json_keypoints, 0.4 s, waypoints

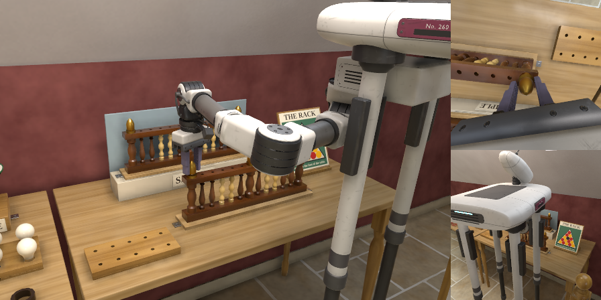R 541 310 181, 0 0 -100, -16 99 0, 35. Base. Camera -283 897 635, 70 -61 -36, -65 -76 3
{"arm": {"points": [540.8, 310.3, 301.4, 545.6, 283.2, 181.5, 536.9, 337.2, 181.4]}, "base": [0.0, 0.0, 0.000]}

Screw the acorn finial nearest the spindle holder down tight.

{"arm": {"points": [540.3, 310.6, 301.9, 549.4, 281.2, 182.0, 532.2, 339.9, 181.9]}, "base": [0.4, -0.1, 0.000]}
